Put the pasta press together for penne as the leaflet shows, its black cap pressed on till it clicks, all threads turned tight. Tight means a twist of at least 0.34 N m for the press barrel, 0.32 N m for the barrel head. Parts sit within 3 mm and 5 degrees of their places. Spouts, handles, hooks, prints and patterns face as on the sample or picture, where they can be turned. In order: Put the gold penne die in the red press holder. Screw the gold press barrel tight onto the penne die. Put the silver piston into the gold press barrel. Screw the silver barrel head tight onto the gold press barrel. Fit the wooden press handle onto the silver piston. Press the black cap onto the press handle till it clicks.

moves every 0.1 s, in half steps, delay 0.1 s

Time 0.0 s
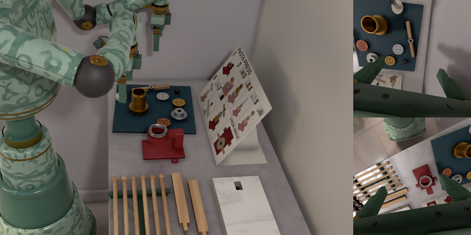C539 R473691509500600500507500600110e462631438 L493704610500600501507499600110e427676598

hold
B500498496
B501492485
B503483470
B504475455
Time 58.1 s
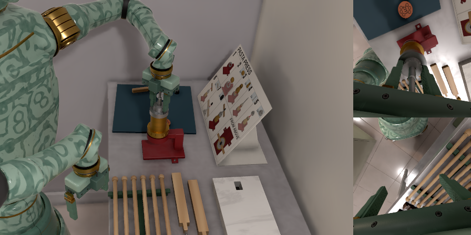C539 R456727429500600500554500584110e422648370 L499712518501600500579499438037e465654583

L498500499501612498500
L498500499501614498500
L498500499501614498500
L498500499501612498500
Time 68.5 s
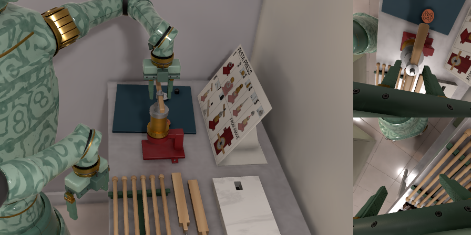C539 R456727429500600500554500584110e422648370 L499702518501600500599499512045e466651583

L497486500
L499466502
L502448511
L505440526
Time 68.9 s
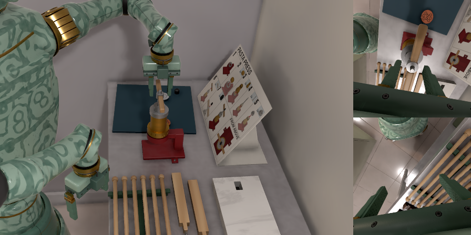C539 R456727429500600500554500584110e422648370 L499697518501600500599499512045e466651583

L510454554
L516484586
L519516609502502501500
L522538615
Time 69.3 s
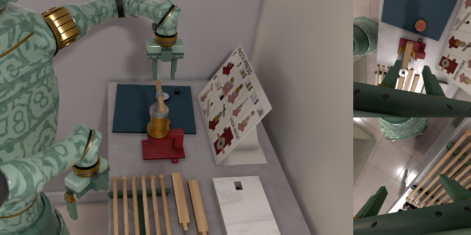C539 R456727429500600500554500584110e422648370 L501691531501600500599499512045e459655586

L521552613e440570508
L521560607e446572500
L519566603501500498497e452564494
L519568603e460550493
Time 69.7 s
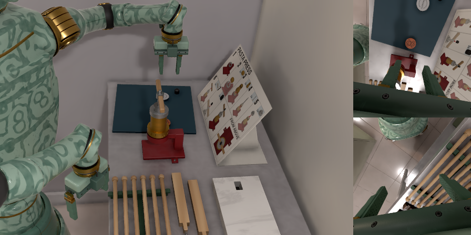C539 R456727429500600500554500584110e422648370 L506701554501600500599499512044e447669588

L517572602e469550487
L518572600503502500500e482560477
L518576597
L516578596
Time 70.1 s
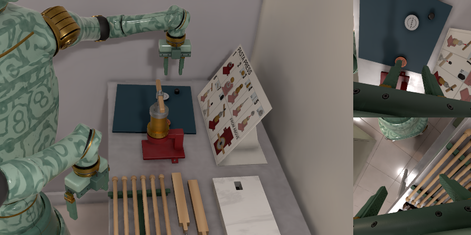C539 R456727429501600500554500584110e422648370 L510715575501600500599499511042e441680585

L516582593
L515584591
L514584582
L513580574503502500500
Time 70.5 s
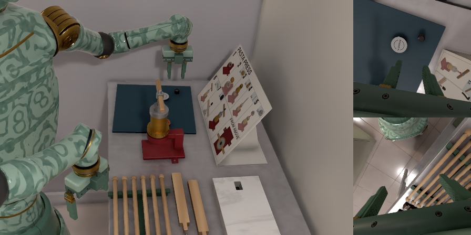C539 R456727429501600500554500584110e422648370 L514732594501600500599499511042e444692577

L509570556
L506554536
L503534520
L501514508
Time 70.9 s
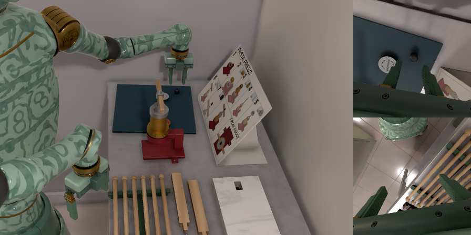C539 R456727429500600500554500584110e422648370 L516745604501600500599499511042e449694573

hold
hold
L500510500
L502520501
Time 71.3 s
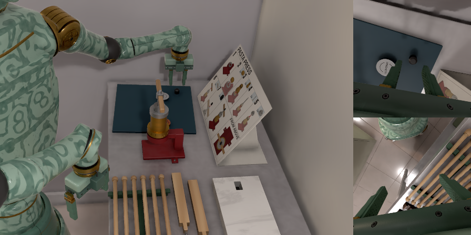C539 R456727429500600500554500584110e422648370 L516746605501600501599499511042e450694573

L502530501
L502534501
L500534500
L500526500
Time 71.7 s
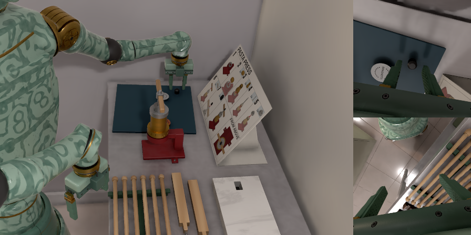C539 R456727429500600500554500584110e422648370 L516753605501600501599499511042e451694572

L498518499
L498512499
hold
hold
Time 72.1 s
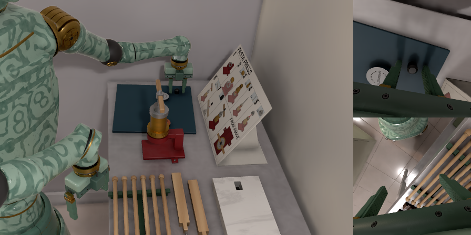C539 R456727429500600500554500584110e422648370 L516757605501600501599499511042e451695571

hold
L499498502500500500460
L499498502500500500460
L500500500500500500460
hold
L500498500500500500470
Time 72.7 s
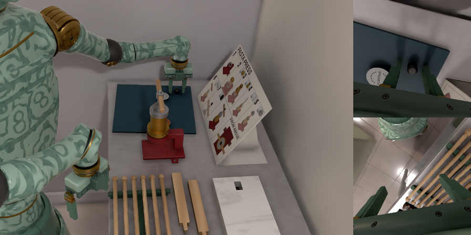C539 R456727429500600500554500584110e422648370 L516757605501600501599499511030e451695571

hold
hold
hold
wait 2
L498480493
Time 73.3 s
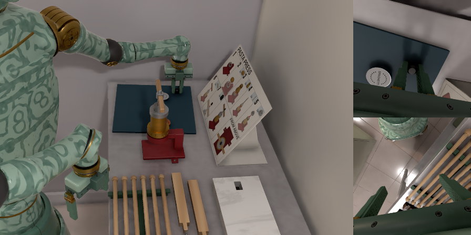C539 R456727429500600500554500584110e422648370 L516757605501600501599499511019e452695571

L495456484
L490428466
L489412447500502500500
L485406432
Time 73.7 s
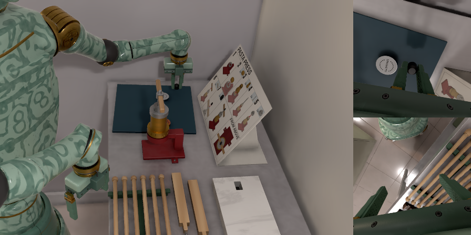C539 R456727429500600500554500584110e422648370 L515746600502600502599498511019e448696572

L484406424
L483406418
L486406415
L484412411
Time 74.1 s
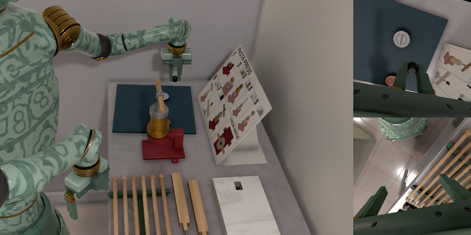C539 R456727429500600500554500584110e422648370 L512727584502600502600498510019e441693576

L480414409
L480416406e510426537
L481418404e524426528
L481420404499502502500
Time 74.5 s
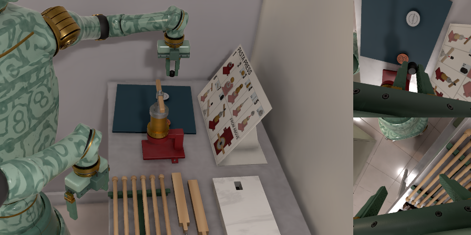C539 R456727429500600500554500584110e422648370 L508709565502600502600498509019e441679586

L481422401
L479426400
L479430397
L479436393
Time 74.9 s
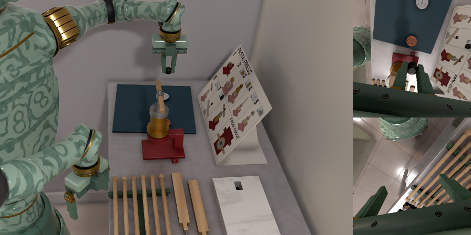C539 R456727429500600500554500584110e422648370 L504694545502600502600498508019e449663589

L478444392
L479468400497502500500
L482492413
L490516443
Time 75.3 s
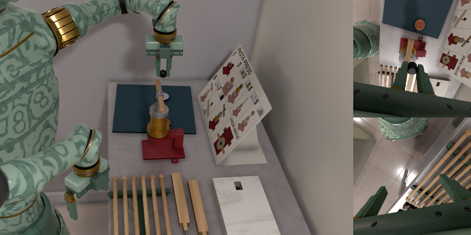C539 R456727429500600500554500584110e422648370 L499686524502600502600498507019e462651585

L494528471
L497522490
hold
hold
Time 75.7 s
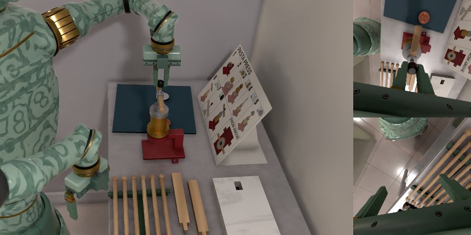C539 R456727429500600500554500584110e422648370 L498690518501600501600498507019e467648582

hold
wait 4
L500504500
L500510500
L499518502
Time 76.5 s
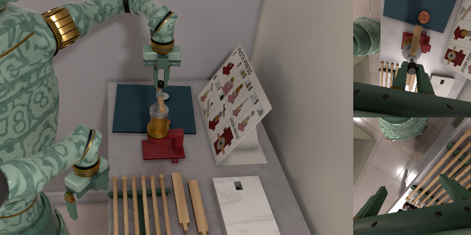C539 R456727429500600500554500584110e422648370 L499691518502600501600498507019e466649582

L499522502499500502500
L499524502
L500520500
L498516499
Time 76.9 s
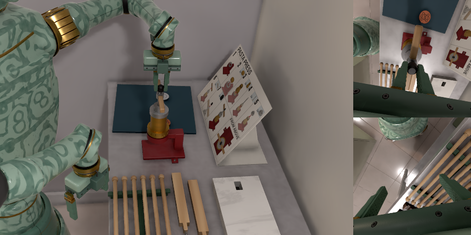C539 R456727429500600500554500584110e422648370 L499695518501600500600499507019e466649583

L500510500
L499504502
hold
hold
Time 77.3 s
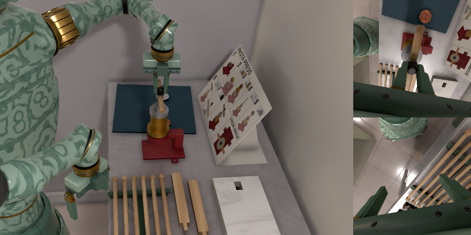C539 R456727429500600500554500584110e422648370 L499697518501600500600499507019e465650583

hold
L500508500
L500514500e500508497
L499518502e500512497
L499524502e498510499
L499526502500500503500e497510500
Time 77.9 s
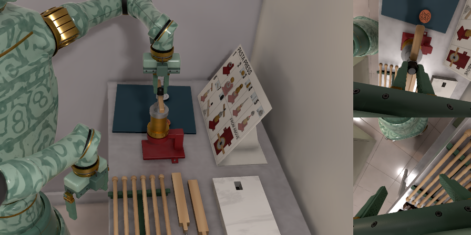C539 R455727429501600500554500584110e422648370 L499697518502600500600498507019e466651583

L499528502e498506503
Le497506500
L500526503
L500518503
